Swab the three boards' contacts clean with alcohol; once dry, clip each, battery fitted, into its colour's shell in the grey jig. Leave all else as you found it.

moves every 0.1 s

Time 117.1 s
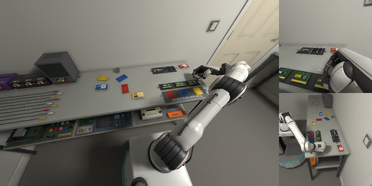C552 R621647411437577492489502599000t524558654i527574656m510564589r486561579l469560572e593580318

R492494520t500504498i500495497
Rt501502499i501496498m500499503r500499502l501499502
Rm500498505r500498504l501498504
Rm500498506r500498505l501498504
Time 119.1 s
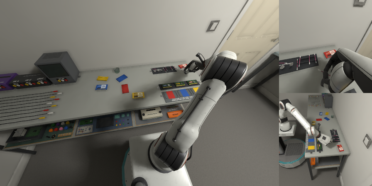C552 R605647431452587514543509590000t524558655i527574656m509562596r486559585l470557577e568553312

R480497516497518492500m500500502r500500502
R483498514497516493500
R483498513497515494500l500499501
R484498512498513494500
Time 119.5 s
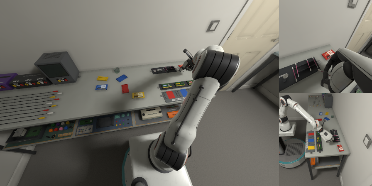C552 R599646437463591520563509577000t524558655i527574656m509561597r486559587l470557579e558548312

R485498512498513494500
R486499511498512495500
R486499511497512495500
R485499512497514495500
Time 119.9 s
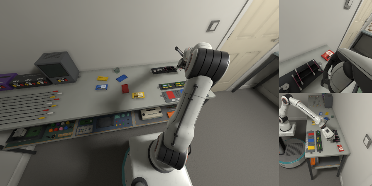C552 R593646443475594523578505562000t524558655i527574656m509561597r486559587l469556579e552547314

R484498513497515495500
R484499514497515495500
R481501518496518493500
R477503521495523492500
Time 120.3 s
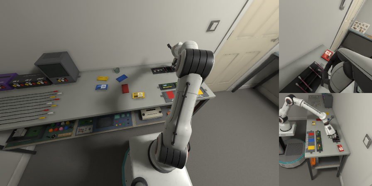C552 R587646450488596523591501542000t524558655i527574656m509561597r486559587l469556579e546551321

R476508522496523491500
R480513518496519493500
R488515510497511496500
R495514503499505498500
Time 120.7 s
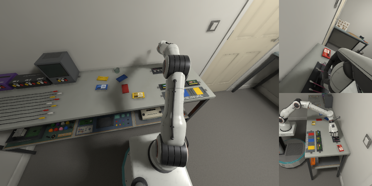C552 R580651457503598520598494516000t524558655i527574656m509561597r486559587l469556579e539564334

R500509499
hold
hold
Rm500501499r499500498l501501498
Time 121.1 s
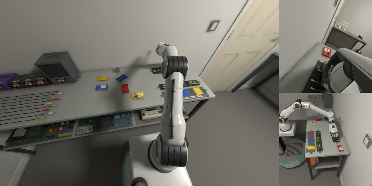C552 R580653457504598520599493515000t524558655i527574656m509561597r486559587l469556579e538565335

R500500499t500503498m500501498r499500497
R500503499m500501498l500501498
R500506499t500503499
R500507499
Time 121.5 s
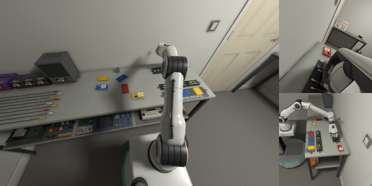C552 R580655457504598520599493515000t524558654i527574656m509563595r486559585l469557577e538566336

R500505499
R500503499
R500502499
hold
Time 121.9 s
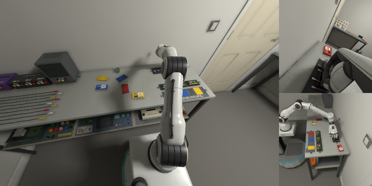C552 R580657457504598520599493515000t524558655i527574656m509563595r485559585l469557577e538566336

hold
hold
R500498499t500501499i500498499m500500499
R500497499t500501500i500499500m500500499
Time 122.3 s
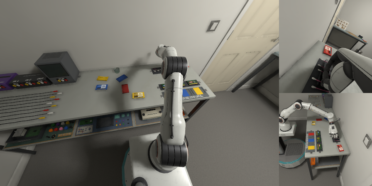C552 R580657457504598520599493515000t524558655i527574656m509563595r485559585l469557577e538566336

R500495499t500499500i500501500m500500501
R499494499t500498500i500502500m500500501
R499491499t500497500i500503500
R500487499t500495500i499506500m500500503r500499503l500499502
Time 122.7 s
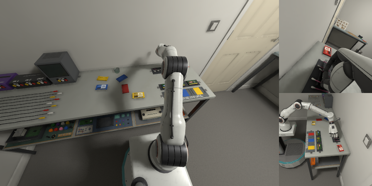C552 R580655457504598520599493515000t524556655i527576656m509563596r485559585l469557577e538566335

R500483499m500498505r500498504
R500482499m500498506r500498505l500500504
R500483499m500499505r500499504l501501504
R500486499r500500503l501500502
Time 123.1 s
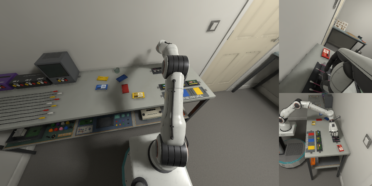C552 R580648457504598520599493515000t524552655i526581656m509561602r486556590l469557581e538564334

R500492499m500501503r500500503l501500502
hold
Rr500501502l500499502
hold
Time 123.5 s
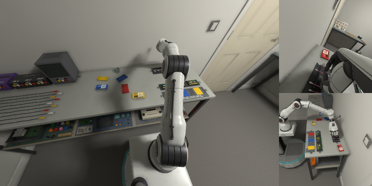C552 R580646457504598520599493515000t524552655i526581656m509561605r486557593l469557583e538563334

Rl501499501
hold
Rt500496505i500504505m499500505
Rt500479517i496525519m498504526
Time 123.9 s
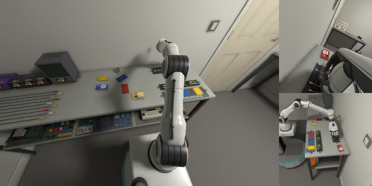C552 R580646457504598520599493515000t524551656i526582658m509561606r486557594l470556584e538563334

Rt500458522i502548522m497529557
Rt498445515i504556512m497573564
Rt500457504i507534502m499573541
Rt498477498i507517497m503554512
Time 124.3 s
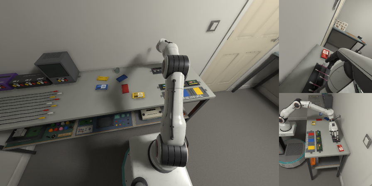C552 R580646457504598520599493515104t523501678i527640679m506612675r486557594l470556584e538563334

Rt499490497m503524500
Ri503504499
hold
R500498499t499506501i500498500m500498500
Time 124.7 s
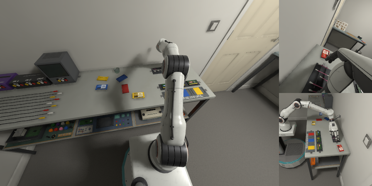C552 R580646457504598520599493515136t522485675i533648677m509649678r486557594l470556584e538563334

R497493499500498500500t499511502i500493501m500492500
R493487498500496500500i500489500m500488500
R478487494500490500500t500506500m500489500
R461491490499481499500t500504500m500495500
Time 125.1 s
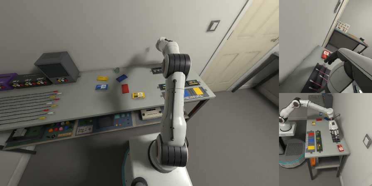C552 R575643456502598520597493523119t521496677i533634679m508637678r486557594l470556584e537559330

R447495487498475499500t500504500i500506499m500498500
R442497486498472499500t500501500i501500500
R439499485498470499500i500498500
R438499485498470499500
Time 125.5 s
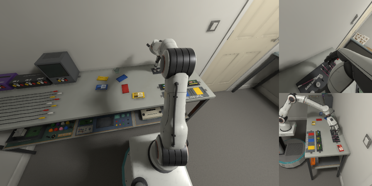C552 R551642451498599517580492560116t521498677i534635678m508636678r486557594l470556584e532548318

R438499485498470500500
R439499486498470500500
R440499486498470500500
R439499486498469500500
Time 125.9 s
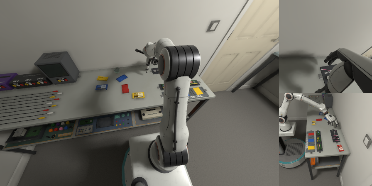C552 R527642445494599512550492586115t521498677i533635678m508636678r486557594l470556584e529543310

R441498487498470501500
R440498487498471501500
R440499487498471500500
R442499488499471500500
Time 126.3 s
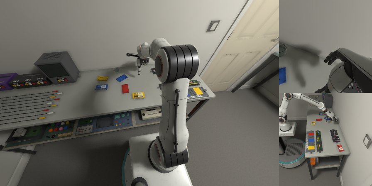C552 R501642439493600506509495600115t521498677i533635678m508636678r486557594l470556584e526542307

R439499487500470500500
R438499487500470500500
R437498487500470500500
R438499487500470500500
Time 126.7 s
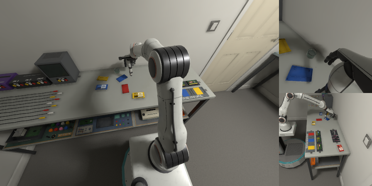C552 R472642433495600502460496591115t521498677i533635678m508636678r486557594l470556584e521544310

R437499487501470501500
R437499486501469501500
R436498486500469500500
R436499487500469500500
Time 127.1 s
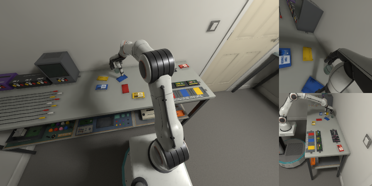C552 R445642427498600501423498564115t521498677i533635678m508636678r486557594l470556584e513551317

R438499487500471500500
R440499487500471500500
R444502488500473500500
R452509490500477501500
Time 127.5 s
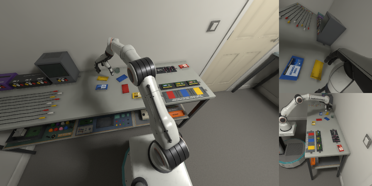C552 R419642422501600501403500526115t521498677i533635678m508636678r486557594l470556584e501566327

R467514492500484501500
R484517496500492501500
R496513499
R501506500
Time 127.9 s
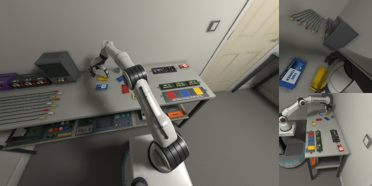C552 R410649420501600501401501510115t521498677i533635678m508636678r486557594l470556584e495576332

hold
hold
hold
hold
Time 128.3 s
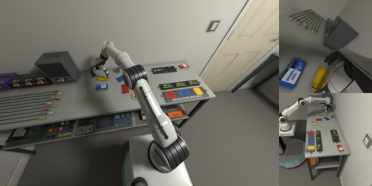C552 R410649420500600501401500511115t521498677i533635678m508636678r486557594l470556584e495576332

hold
R502498500
hold
hold
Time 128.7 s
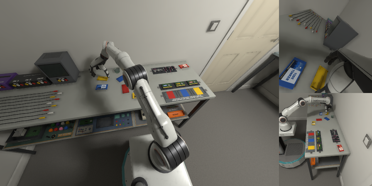C552 R410649420500600501401500511115t521498677i533635678m508636678r486557594l470556584e496576332

hold
R502506499t500506500i500495500m501494500
R502512499t500511500i500489500m501489500
R502512499t500512500i500488500m500488500
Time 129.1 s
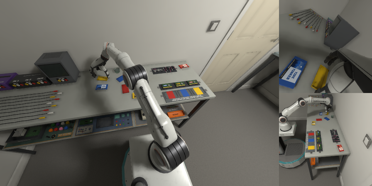C552 R410652420500600501401500511104t521504677i533629678m509630678r486557594l470556584e495576332

R501507499t500511500i500488500m500488500
R501504499t500511500i500488500m500488500
Rt500510500i500488500m500488500
Rt500510500i500495500m500495500
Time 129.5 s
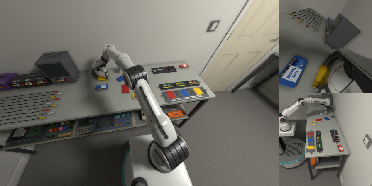C552 R410654420500600501401500511076t521517677i533613678m509615678r486557594l470556584e495576332

Rt500498500i501500500m500499500
Rt500504500i500499500m500497499r500500499l500500499
Rt501510499i500495499m500494498r500500496l500500496
Rt501514498i499493499m500492498l501501496
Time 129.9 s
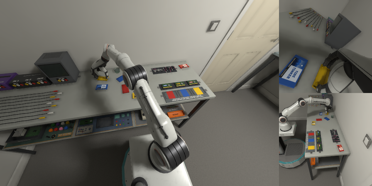C552 R410654420500600501401500511075t521517677i534612678m509615678r486557593l470556584e495576332

Rt501514499r500500496l501501496
Rr500500496l501501497
Rr500501496l501501497
Rr500501496l500501497
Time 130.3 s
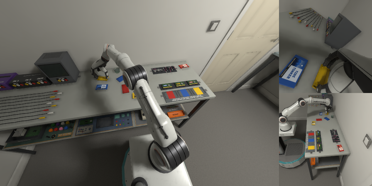C552 R410654420500600501401500511075t521517677i534611678m509615678r486557587l470557578e495576332

R501496500r500501496l500501497
R502491499
R506483498500502501500r500501496l500501497
R512479497500504501500
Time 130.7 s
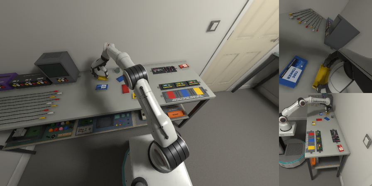C552 R411651420500600500401500512071t521518677i533606677m509617678r486558583l469558574e496574331

R523480496500508500500
R534486494500512500500r499502498l500501499
R544492491500516500500
R551496490500519500500
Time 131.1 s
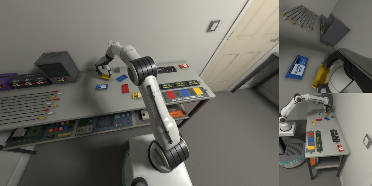C552 R422645418499600501403499526071t521519677i533605677m509617678r486560580l469560573e505559322

R555498489499520499500
R561499488499522499500
R563499488500523499500
R563499488500523499500
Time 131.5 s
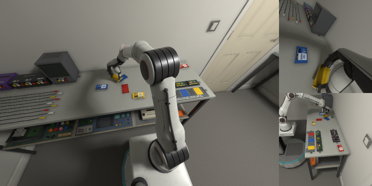C552 R450645413499600501419498559071t521519677i533605677m509617678r486560580l469560572e517544308

R561499488499522498500
R562499488499523498500
R562499488499523498500
R562499489499522498500
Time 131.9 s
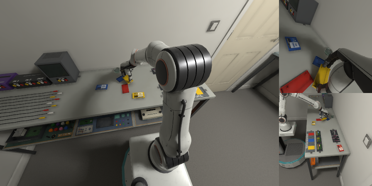C552 R476645408499600501444499583071t521519677i533605677m509617678r486560580l469560572e526536294

R561499490499522498500
R561499489499523498500
R560499489499522498500
R563500489499523498500
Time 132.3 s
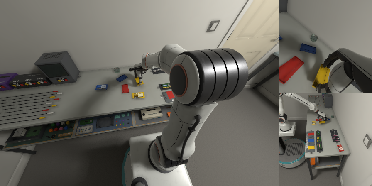C552 R499645404498600500471499596071t521519677i533605677m509617678r486560580l469560572e531532282

R562500490499523498500
R563499490499523498500
R563499490499523498500
R563499490499523498500
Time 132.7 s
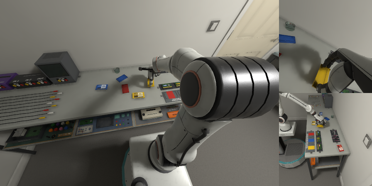C552 R528645399498600500509500600071t521519677i533605677m509617678r486560580l469560572e534531275

R563499490499523497500
R563499490499523497500
R563499491499523498500
R562498491499523498500
